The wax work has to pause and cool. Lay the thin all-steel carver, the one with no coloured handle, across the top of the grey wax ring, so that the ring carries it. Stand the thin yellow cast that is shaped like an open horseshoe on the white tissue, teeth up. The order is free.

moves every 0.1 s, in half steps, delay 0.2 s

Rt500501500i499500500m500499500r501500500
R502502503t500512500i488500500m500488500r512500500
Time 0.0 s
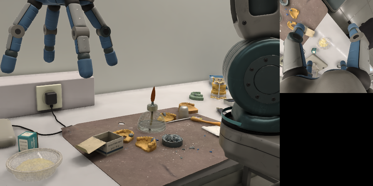C514 R466516377500600500417500445160t500407658i593500658m500593658r407500658e537452364

R505506511500502500500
R507508517500504500500t500511499i489500499m500489499r511500499
R510510522t500510499i490500499m500490499r510500499
R511514526500502500500t500511500i489500500m500489500r511500500
R513516530500504500500t500513500i488500500m500488500r512500500
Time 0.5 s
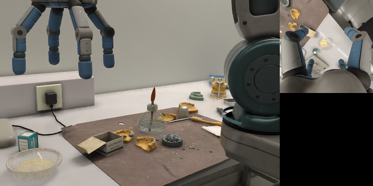C514 R468518380500600500416500446139t500421657i579500657m500579657r421500657e538452365

R514518534500504500500t500513500i488500500m500488500r512500500
R516520537500504500500t500512500i488500500m500488500r512500500
R520522542500504500500t500512500i488500500m500488500r512500500
R519524545500504500500t500512500i488500500m500488500r512500500
R519524545500504500500t500512500i488500500m500488500r512500500
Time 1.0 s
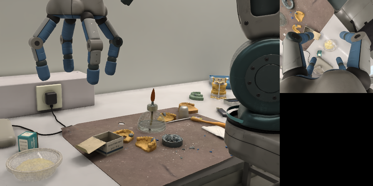C514 R471522389500600500414500449106t500439657i564500658m500564658r436500658e540452367

R519524545500504500500t500512500i488500500m500488500r512500500
R522524546500504500500t500506500i488500500m500488500r512500500
R520524547501504502500t500505500i494500500m500494500r506500500
R519524545501504502500t500504500i495500500m500495500r505500500
R519524545502504499500t500504499i494500499m500494499r506500499
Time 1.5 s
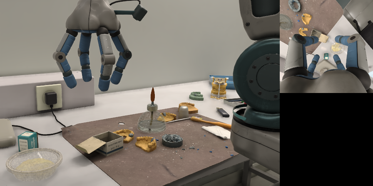C514 R477529402500600499412500452072t500455657i546500658m500546658r454500658e542452372

R519526545502504499500t500512497i481500495m500481495r519500495
R519526545500504500500t500505499i493500498m500493498r507500498
R520528542500504500500t500498501i502500501m500502501r498500501
R520530542500504500500
R519532541501504502500
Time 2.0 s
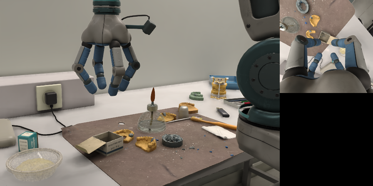C514 R482536414500600500410500455054t500463656i536500656m500536656r464500656e541453377

R519532541501504502500
R518534539500504500500
R515536539502504499500
R515538536
R515540531500502500500
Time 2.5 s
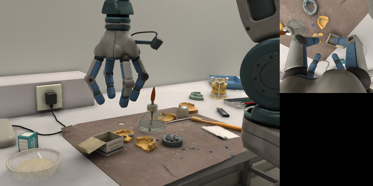C514 R487544424500600499409500458064t500458657i541500658m500541658r459500658e541455382

R511540526
R508540521501502502500
R508538514
R505534511
R503530508
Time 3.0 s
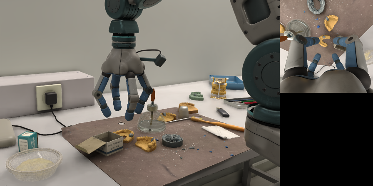C514 R490556431500600500408500460064t500458657i541500658m500541658r459500658e538458389

R502526503
R503518500
hold
hold
R500502500
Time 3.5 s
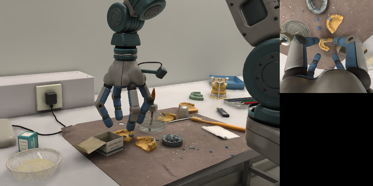C514 R490562432500600500408500460064t500458657i541500658m500541658r459500658e537459391

R500512500
R499524498500502500500
R499532498
R500536500500502500500
R498532501
R500524500
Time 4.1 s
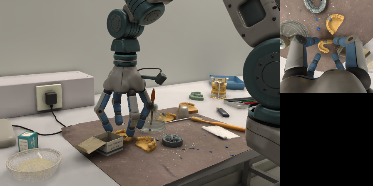C514 R490566432500600500408500461064t500458657i541500658m500541658r459500658e535461392

R500514500
hold
hold
Rt500506500i494500500m500494500r506500500
Rt500512500i488500500m500488500r512500500
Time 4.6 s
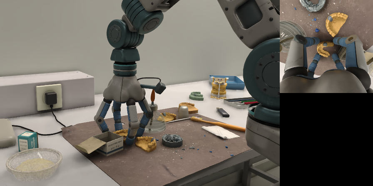C514 R490571432500600500408500461064t500458657i541500657m500541658r459500658e533462394

Rt500512500m500488500r512500500
R500504500t500501499i497500499m500498499r502500499
Rt500500499i496500498m500498498r505500498
Rt500506498i489500496m500490496r513500496
R502502499t500510498i486500496m500486496r516500496
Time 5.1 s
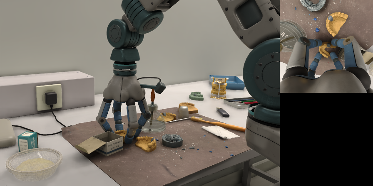C514 R490571432500600500408500461046t500468657i534500657m500532657r465500658e533462394

R500492500r514500496
R502482499m500494498
R500470500r513500495
R500464500
R498462501
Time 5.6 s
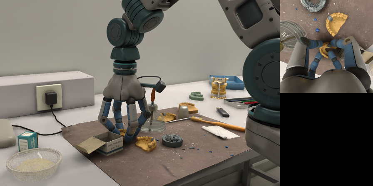C514 R490569432500600500408500461029t500472656i531500657m500519653r468500657e534461393

R500466500
R500478500
hold
hold
hold
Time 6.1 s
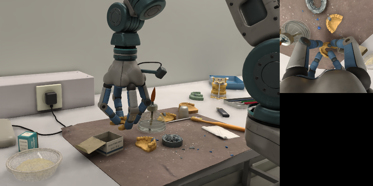C514 R490561432500600500408500461028t500472656i531500657m500519653r468500657e537459390

R519492489500502500500
R540486477500504500500
R562486466500506500500
R576490462499506498500
R586494466499506498500
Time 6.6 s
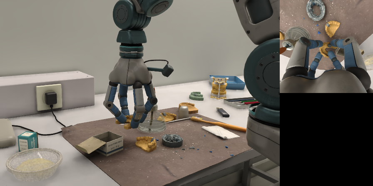C514 R496559429500600500407500463028t500472656i531500657m500519653r468500657e540457388

R595496475499506498500
R599500494500506500500
R599502516500506500500
R596502533499506498500
R591502543499506498500
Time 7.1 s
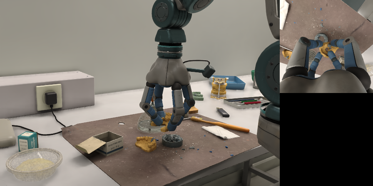C514 R522559424499600501405500469028t500472656i531500657m500519653r468500657e561452379

R589504550499506498500
R589504555500506500500
R588506556500506500500t500504498i488501495r513501495
R584508554500506500500
R575520548500506500500i488501495r513501495
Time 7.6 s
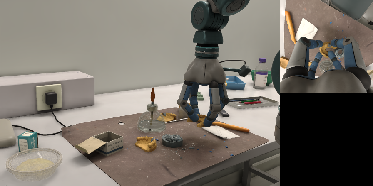C514 R544559436500600500404500474028t500472656i531500657m500519653r469500657e569452382

R565532540502506499500i488501496r513501496
R543540526i488501496r513501496
R521544512502502499500i488501496r513501496
R506536505i488501496r513501495
R501524502t500503499i491501497r510501496
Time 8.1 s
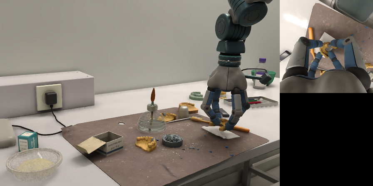C514 R560567446500600500403500478028t500472656i531500657m500519653r468500657e575455392

R500512500t500501500i497500499r503500499
Rt500499500i501500500m500501500r499500500
Rt500497500i503500500m500503500r497500500
Rt500495500i505500500m500506500r495500500
Rt500493501i506500501m500512503r493500501
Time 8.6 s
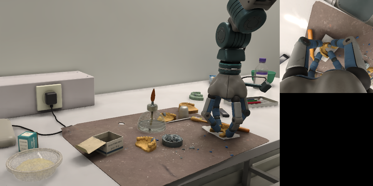C514 R561571446500600500402500478030t500471656i532500657m500519653r468500657e574456396

Ri508500501m500513504r493500501
Rt500496501i508500501m500511504r493500501
Ri507500501m500508502r493500501
Rm500505501r494500501
Rt500498500r495500501
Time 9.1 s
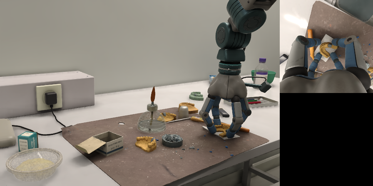C514 R561571446500600500402500478051t500464657i537500657m500534657r463500657e574456396

Rt500498501i504500502
Rt500498501
R499498498t500498501
R499480498r497500501
R496460501i504500501m500502500
R477450519495492496500i499500500r501500500
R456456538489484491500t500500499i498500499r502500499
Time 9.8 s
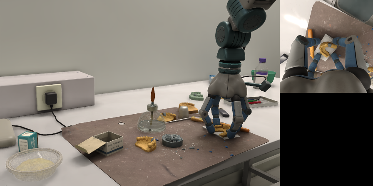C514 R561570446500600500402500478056t500461658i541500658m500537657r459500658e574456394

R436476555484480487500
R426490562485478486500i498500499
R424500563487476485500r501500500
R431504555487478485500
R445512543489480488500
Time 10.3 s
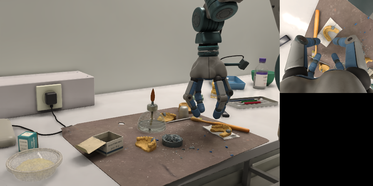C514 R549561456508599491406505465058t500461657i540500658m500539657r460500657e564460403

R460518530493484490500
R479514515
R493506505500496497500
hold
R500500500500500500500
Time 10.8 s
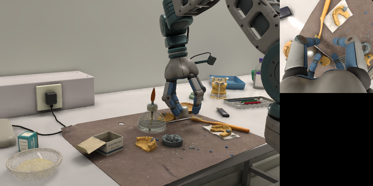C514 R537563466520597485414510450058t500461657i539500657m500539657r461500657e548473415

hold
hold
R502510499
R502520499
R500526500
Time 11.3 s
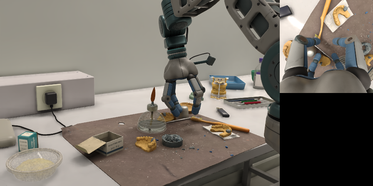C514 R537564466520597485414510450058t500461657i539500657m500539657r461500657e547474415

R500524497
R505514489
R509504481
R511500478
R513500476
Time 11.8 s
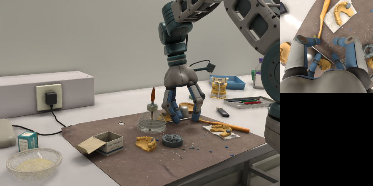C514 R537569465520597485414510450058t500461657i539500657m500539657r461500657e548473415

R514502478
R517504476
R517504476
R516504477r504500500
R511498485r505500500
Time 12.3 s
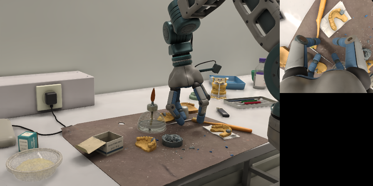C514 R540568460520597486414510450058t500461657i539500657m500539657r458500657e551469412

R506492491r506500500
hold
R498496501r501500500
Rr499500500
hold
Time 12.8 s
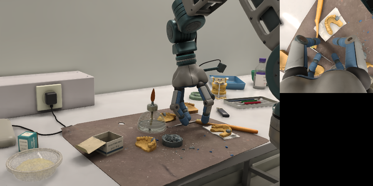C514 R542567457520597485414510450058t500461657i539500657m500539657r462500658e553468410

hold
R498500504502512503500t500511500i488500500m500489500r512500500
R495500506506524505500
R494500509507530507500t500511500i488500500m500489500r513500500
R492500510509532509500t500512500i488500500m500489500r512500500
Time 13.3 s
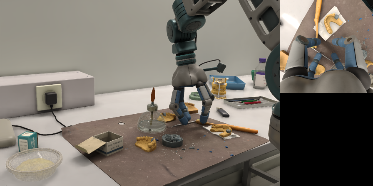C514 R542567458517597485410510458044t500469657i532500658m500532657r469500658e553467410

R492500513509536509500t500507500i495500500m500490500r506500500
R489500512509536509500i495500500m500496500r506500500
R488500514510536508500t500503500i496500500m500496500
R489500512512536506500t500505498i491500496m500493497r509500496
R491502511512534506500t500502500i497500500m500498500r501500500e514492492
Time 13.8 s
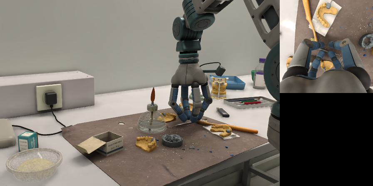C514 R539567461507599489401506485024t500479657i522500658m500521657r479500658e556466410

R491502509512534506500t500505498i491500496m500491496r510500496
R496504505511532505500t500498501i503500501m500502501r498500501
R498506504510526503500t500499501i502500501r497500501
R498510501506516501500
R500512500
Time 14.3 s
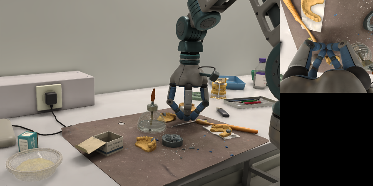C514 R537568463501600498401501517014t500483656i516500655m500516655r486500656e558464408

R500512500i501500501
R500510500m500500501
hold
hold
Rt500505500i495500500m500495500r504500500
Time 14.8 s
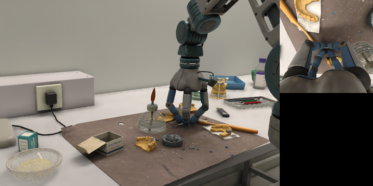C514 R537571464500600500402500521019t500481657i519500657m500519657r481500657e558464408

hold
Rt500505500i495500500m500495500r504500500
Rt500505500i495500500m500495500r505500500
Rt500505500i495500500m500495500
Rt500505500i495500500m500495500r505500500
Rt500506500i494500500m500494500r505500500
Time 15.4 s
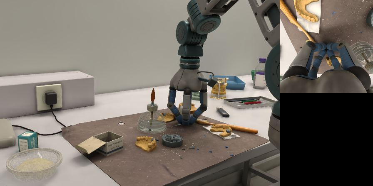C514 R537571463500600500402500521008t500487658i514500658m500514658r486500657e558464408

Ri493500499m500494499r506500500
Rm500494499r507500499
Rt500513493i482500490m500483490r516500491
Rt500509495i488500493m500488494r510500494
Rr510500494
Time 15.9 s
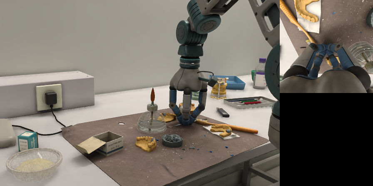C514 R537571463500600500402500521001t500490660i511500660m500511659r489500659e558464408

Rt500511494i484500491m500485492r514500492
Rt500512493i481500490m500483490r516500491
Rt500513492i480500489m500481489r517500490
Rt500514492i479500488r518500489
Rt500515492i478500488m500479488r519500489
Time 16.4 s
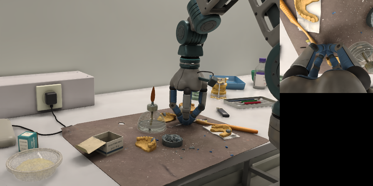C514 R537571463500600500402500521000t500492659i510500659m500509659r490500658e558464408

Rt500516492i477500487m500478487r521500488
Rt500517491i476500486m500477486r522500487
R500500500t500517490i475500484m500476485r523500486
R500498500t500518489i474500483m500475484r524500485
R500488500t500519489i473500482m500474483r525500484
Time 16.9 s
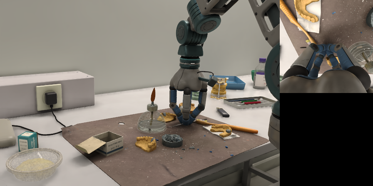C514 R537571463500600500402500521000t500492659i510500659m500509659r490500658e558464408

R500480500t500520488i472500481m500473482r526500483
R501474502t500521487i471500480m500472481r527500481
R500474503i470500479m500471480r528500480
R500474500t500522486i469500478m500470479r530500479
R499476498t500523485i468500477m500469478r531500479
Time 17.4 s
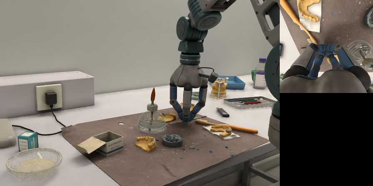C514 R537567463500600500402500521000t500492659i509500659m500508658r490500658e558463407

R500484500t500524485i467500476m500468477r532500478
Rt500524484i466500475m500467476r533500477
R500500500t500525483i465500474m500467475r534500475
Rt500526483i464500473m500466474
Rt500526482i463500472m500465473r535500473
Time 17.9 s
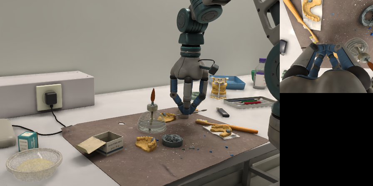C514 R537562464500600500402500521000t500492659i509500659m500508658r490500658e559462405

Rt500527482i462500471m500464472r536500473
R500500497500498500500t500528481i462500470m500463471r537500471
R501500484500490500500t500528480i461500468m500462469r538500470
R503500469500482500500t500529479i460500467m500461468r539500469
R506498452500476500500i459500466m500461467r540500468
R506498439500472500500t500530478i458500465m500460466r540500467
R502500430500472500500t500531478i457500464m500459465r541500466
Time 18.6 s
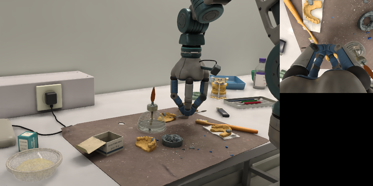C514 R537562460500600500401500514000t500492659i509500659m500508658r490500658e560460403

R494500421500470500500t500531477i457500463m500458464r542500464
R483500419500470500500t500532476i456500461m500458462r543500463
R473500423498470501500m500457462
R457500432497470500500
R447500442499470498500
